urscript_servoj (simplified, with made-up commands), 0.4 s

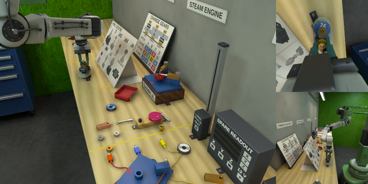R joints -31 77 -99 55 -96 75 7, 603 537 77, 0 0 -100, -99 16 0, 30. Torso joints 529. Base. Camera 477 -788 683, 29 79 -54, 94 -34 0
servoj([-0.5481, 1.3408, -1.7276, 0.9516, -1.6705, 1.3122, 0.1159])
rq_move(173)
set_torso([0.529])
set_base([0.000, 0.000, 0.0000])

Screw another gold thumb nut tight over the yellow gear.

servoj([-0.5535, 1.3517, -1.7488, 0.9467, -1.6490, 1.3023, -0.8067])
set_base([0.000, 0.000, -0.0002])
